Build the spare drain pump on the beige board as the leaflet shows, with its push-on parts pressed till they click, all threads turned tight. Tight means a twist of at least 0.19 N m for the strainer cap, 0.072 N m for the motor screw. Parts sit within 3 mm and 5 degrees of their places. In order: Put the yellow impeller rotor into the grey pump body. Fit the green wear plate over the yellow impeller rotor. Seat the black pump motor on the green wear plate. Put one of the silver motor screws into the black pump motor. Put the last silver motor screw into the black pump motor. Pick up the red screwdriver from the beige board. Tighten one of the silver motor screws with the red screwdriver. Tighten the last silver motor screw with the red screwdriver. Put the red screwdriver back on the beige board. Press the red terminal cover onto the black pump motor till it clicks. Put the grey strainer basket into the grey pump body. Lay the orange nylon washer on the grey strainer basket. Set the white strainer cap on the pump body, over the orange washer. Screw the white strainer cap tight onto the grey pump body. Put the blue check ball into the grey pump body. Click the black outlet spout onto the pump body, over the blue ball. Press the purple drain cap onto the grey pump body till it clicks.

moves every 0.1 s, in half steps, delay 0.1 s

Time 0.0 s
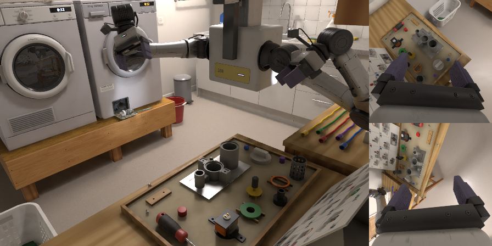C526 R458554477523582447411540523094e441560569 L575566444423563494511523597094e661601457

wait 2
L495500502499504502500
L485498507499508504500
L474496512497512508500
L467492516499516510500
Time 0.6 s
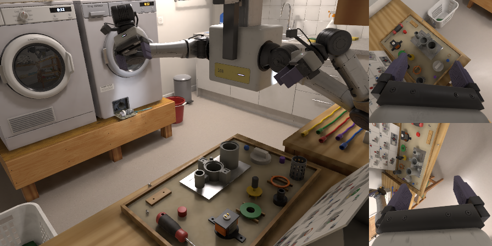C526 R458554477523582447411540523094e441560569 L573565446421561497515525596094e660600456

L460490522497522514500
L453490526496526518500
L447488530497528520500
L444486533498528523500
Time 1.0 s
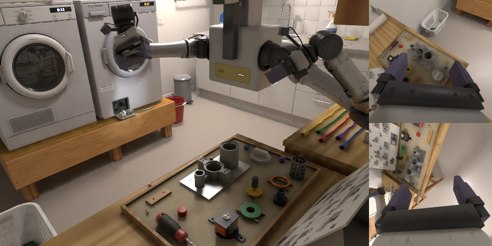C526 R458554477523582447411540523094e441560569 L563563451415551510529529591094e658599454

L442482537499530527500e486488485
L441480540500528530500e488486485
L441480540501526532500e486484485
L442480537502524535500e486486485
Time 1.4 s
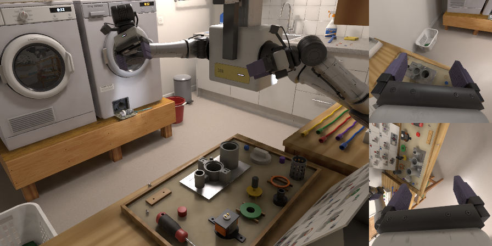C526 R458554477523582447411540523094e441560569 L552560458411536526539536585094e656596451

L444480533504520536500e485484484
L446480527506514536500e486482485
L448482520509508535500e484482486
L452486510509502535500e488482487
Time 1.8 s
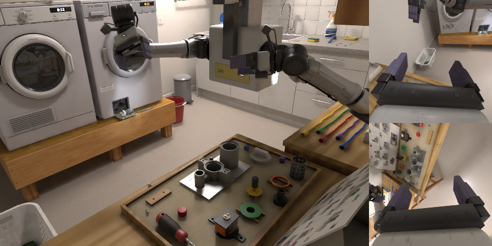C526 R458554477523582447411540523094e441560569 L540556464409512539540543581094e653592447

L456490499509494533500e491480488
L460496488509488529500e493480489
L463504478510480525500e493476491
L467512469510474520500e498478493
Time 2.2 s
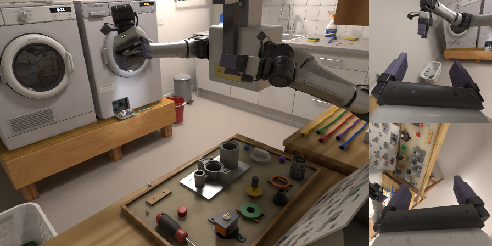C526 R458554477523582447411540523094e441560569 L530554463406487532523545586094e651587444

L472522460507470515500e500480494
L479530452505466510500e499480496
L485536448504462506500e501478496
L492542446504460501500e505478498
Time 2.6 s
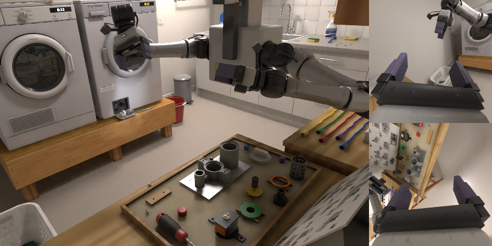C526 R458554477523582447411540523094e441560569 L525560453403478508497542591094e650583443

L499546444501460498500e504482499
L505548444499462496500e506484500
L510548448500464494500e506486500
L514548454499466491500e506486500
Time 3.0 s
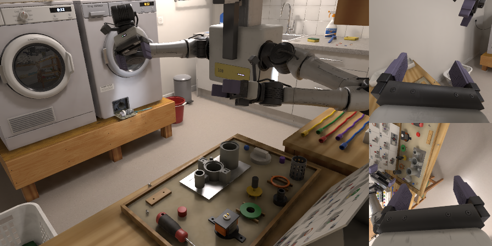C526 R458554477523582447411540523094e441560570 L526570442404480480474542587094e651580443

L517544459498468489500e502488501
L517538464498472489500e504492501
L515534469499478491500e504496501
L514528478499484491500e504492501
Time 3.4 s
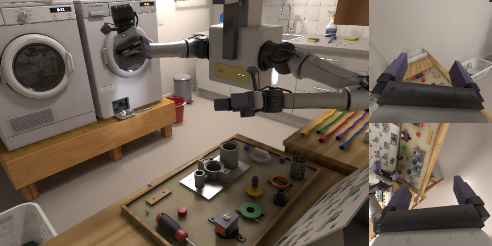C526 R458554477523582447411540523094e441560569 L529578435408486463461545580094e652578443

L510520484500488494500
L505510491499492496500
L501504496
hold
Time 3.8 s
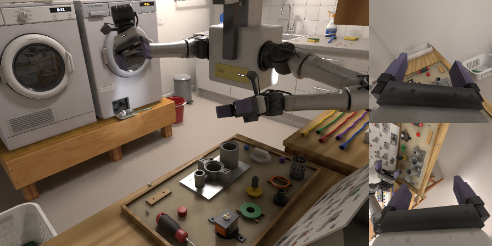C526 R458554477523582447411540523094e441560569 L531581432411489456457548577094e653577443

hold
R500498500
R500492500e500492500 L500492500e500492500
R500480500e500480500 L500482500e500480500
R500470500e500470500 L500470500e500468500
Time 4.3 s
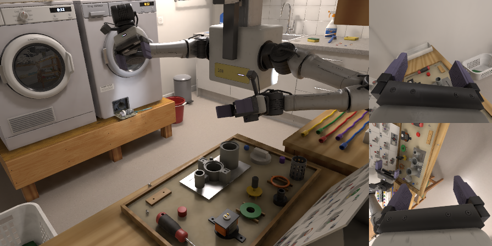C526 R458553477523582447411540523094e441560569 L531581432411489456457547577094e653577443

R500462500e500462500 L500462500e500462500
R500454500e501456498 L500452500e500458500
R500450500e501452498 L500450500e500458500
R500454500e501456498 L500454500e500458500
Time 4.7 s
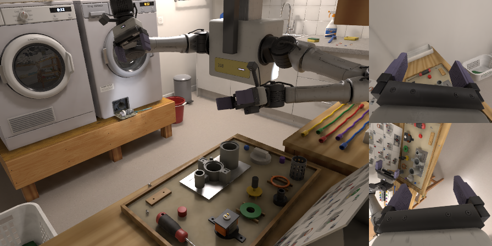C526 R458544477523582447411540523094e441549569 L531571432411489456457547577094e653567443

R500460500e500460500 L500460500e500460500
R500460500e500460500 L500458500e500460500
R500460500e500460500 L500460500e500460500
R500458500e500458500 L500460500e500460500
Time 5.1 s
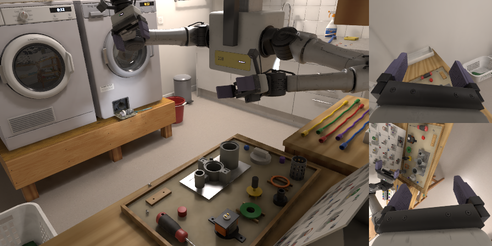C526 R458535477523582447411540523094e441541569 L531562432411489456457547577094e653558443

R500460500e500460500 L500460500e500460500
R500462500e500460500 L500460500e500460500
R500464500e500462500 L500462500e500460500
R500462500e500462500 L500464500e500462500
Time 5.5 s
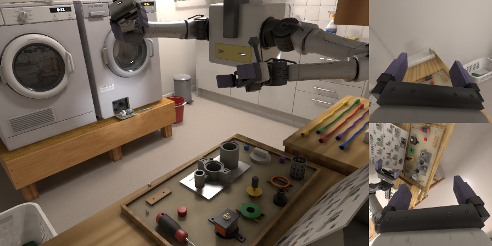C526 R458526477523582447411540523094e441532569 L531554432411489456457547577094e653550443

R500458500e500460500 L500460500e500460500
R500460500e500460500 L500460500e500460500
R500460500e500460500 L500458500e500460500
R500462500e500462500 L500462500e500462500
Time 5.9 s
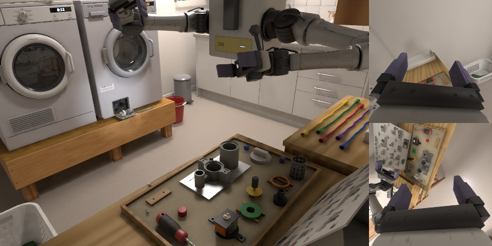C526 R458519477523582447411540523094e441526569 L531546432411489456457547577094e653543443

R500462500e500462500 L500462500e500462500
R500462500e500462500 L500462500e500462500
R500464500e500462500 L500462500e500462500
R500464500e500462500 L500464500e500462500
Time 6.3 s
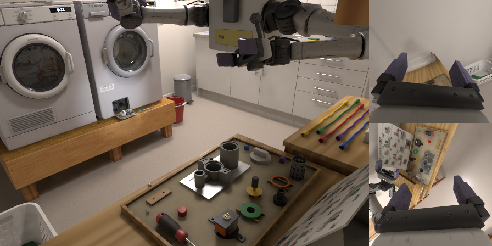C526 R458510477523582447411540523094e441516569 L531537432411489456457547577094e653533443

R500462500e500462500 L500464500e500462500
R500460500e500462500 L500462500e500462500
R500464500e500464500 L500464500e500464500
R500474500e499470502 L500474500e497468501
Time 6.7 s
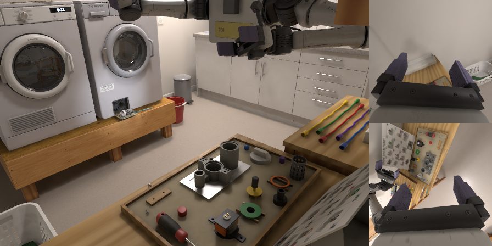C526 R458503477523582447411540523094e441510569 L531530432411489456457548577094e653527443

R500486500e497482503 L500484500e498474499
L500494500e498486499
hold
hold
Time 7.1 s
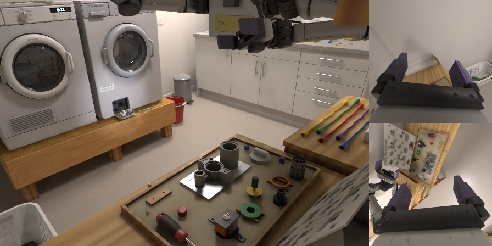C526 R458499477523582447411540523094e441506570 L531527432411489456457547577094e653522443

hold
hold
hold
R503502499498498499500
R507506498494492498500
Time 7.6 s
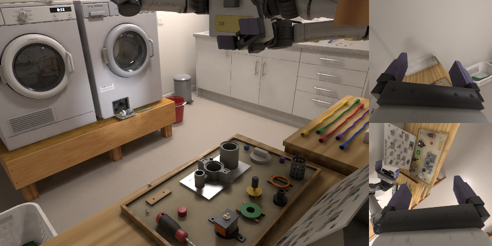C526 R458499477523581447411540522094e441506569 L531527432411489456457547577094e653522443

R512512496491486495500e497512503
R517518493487482493500e495518507
R522522491484478492500e494526511
R529526491478472490500e495538515
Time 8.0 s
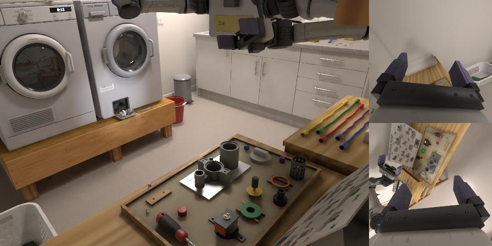C526 R462503475534576444411545507094e440510571 L531527432411489456457547577094e653522443

R532526492472470488500e495544515
R536528494467470486500e494546517
R538528494461470484500e494550521
R537524496455472482500e496558528
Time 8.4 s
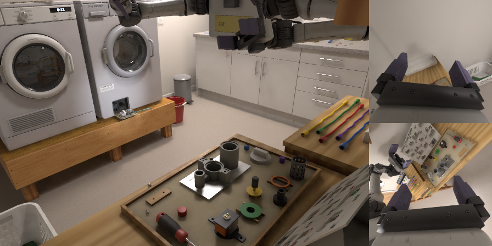C526 R469508474553557438417551477094e439520575 L531527432411489456457547577094e653522443

R534524499452476481500e497562531
R528522504448484479500e501568534
R521520506446492479500e503570539
R513522507446500479500e504564542
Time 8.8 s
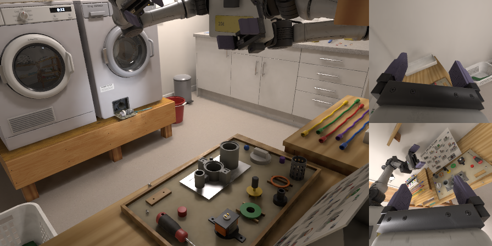C526 R475513474567528431428549451094e439530580 L531527432411489456457547577094e653522443

R501526509448510479500e507566545
R488530510452522481500e512570549
R476540513459534483500e515570552
R467552514467542486500e518566555
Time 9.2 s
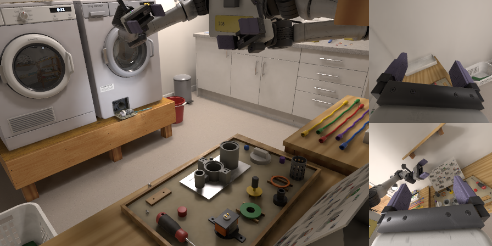C526 R474520476557489419427539443094e441547592 L531527432411489456457547577094e653522443

R460566517479548488500e520560558
R457582521490552492500e523556559
R455598526503554499500
R456614533516554504500e526550563
